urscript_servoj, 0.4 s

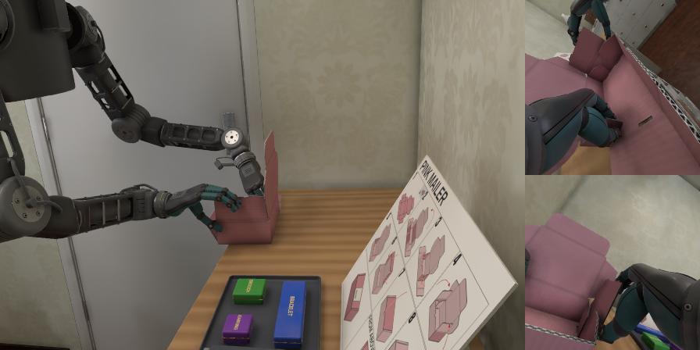R joints 11 18 -76 90 -75 -84 114, 433 -29 909, 79 -6 -61, 57 -27 77, 74, tips 15 2 124, 21 91 125, 4 91 125, -13 91 122. L joints 9 27 -24 85 62 -52 -90, 523 182 838, 42 1 -91, -5 100 -1, 0, tips 18 -43 122, 22 -55 123, 5 -53 124, -12 -53 120. Torso joints 658. Base. Camera 535 -976 1283, -1 96 -28, 100 -1 -7
servoj([0.1844, 0.3091, -1.3233, 1.5675, -1.3125, -1.4710, 1.9941]) # right
rq_move(59) # right
set_thumb([0.015, 0.002, 0.124]) # right
set_index([0.021, 0.091, 0.125]) # right
set_middle([0.004, 0.091, 0.125]) # right
set_ring([-0.013, 0.091, 0.122]) # right
servoj([0.1624, 0.4663, -0.4180, 1.4847, 1.0865, -0.9088, -1.5679]) # left
rq_move(255) # left
set_thumb([0.018, -0.043, 0.122]) # left
set_index([0.022, -0.055, 0.123]) # left
set_middle([0.005, -0.053, 0.124]) # left
set_ring([-0.012, -0.053, 0.120]) # left
set_torso([0.658])
set_base([0.000, 0.000, 0.0000])

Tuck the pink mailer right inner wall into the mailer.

servoj([0.2350, 0.4480, -1.3726, 1.6701, -1.2577, -1.2719, 2.0731]) # right
rq_move(93) # right
set_thumb([0.016, 0.015, 0.124]) # right
set_index([0.021, 0.083, 0.125]) # right
set_middle([0.004, 0.087, 0.125]) # right
set_ring([-0.013, 0.089, 0.122]) # right
servoj([0.1658, 0.4549, -0.4276, 1.4417, 1.0819, -0.8938, -1.5943]) # left
set_thumb([0.018, -0.064, 0.112]) # left
set_index([0.020, -0.043, 0.119]) # left
set_middle([0.005, -0.049, 0.122]) # left
set_base([0.000, 0.000, 0.0001])
